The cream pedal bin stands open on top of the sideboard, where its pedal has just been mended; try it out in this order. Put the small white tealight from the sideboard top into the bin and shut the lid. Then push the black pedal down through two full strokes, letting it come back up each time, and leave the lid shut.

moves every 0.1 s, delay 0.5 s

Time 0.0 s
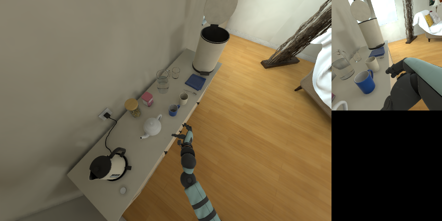C564 R522684305451564559579505561096t515488623i526605624m505606625r484606622l460602603e552644180

hold
R498501497499498499500t500503501i500497501m500496500r500496500l501497501
R494501494498495497500t500507501i499493501m500493500r501493500l501495503
R488503488497489494500t500510501i499490501m500490500r501490500l502493503
R480504481496483490500t500511500i499490500m500489500r501490500l501494503
R477505476496480488500t500511500i499490500m500489500r501489500l501495502
R475506476496477487500t500506501i500498500m500498500r500494500l501495502
R473506476497476487500t501520500i499490500m500494500r500495500l501494502
R473505477498476488500t500502500i500499500m500498500r500499500
R474505477499476488500t500502500i500499500m500498500r500498500
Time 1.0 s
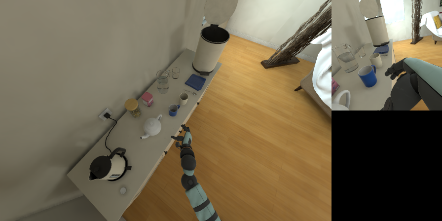C564 R517686299449572548569501573082t515498624i525595626m505596625r485596622l462595607e554643178

R475506477499476488500t499493500i500502500m500499500
R476506477500476488500
R475505478501476489500
R476505478502475489500
R476505478503475490500
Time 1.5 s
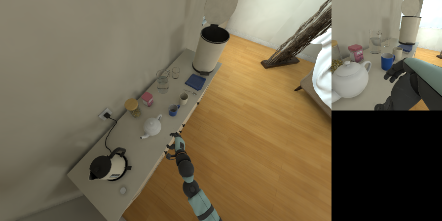C564 R503689285454586521529492595063t515510625i524588626m505589625r485589622l463588609e559641175

R477505478504476491500
R478505478504475491500
R478505478504475491500
R478505478505475492500
R478504477506475493500
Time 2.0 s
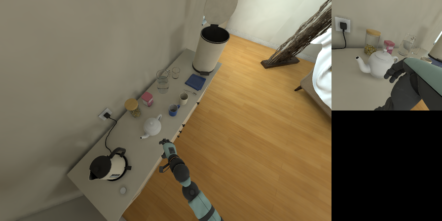C564 R490693271468595505480488597066t515507625i524588626m505588625r486588622l463588609e562640176

R479505477506475493500
R480505477507475494500
R480504477507475495500
R480505477507475495500
R479505478507475495500
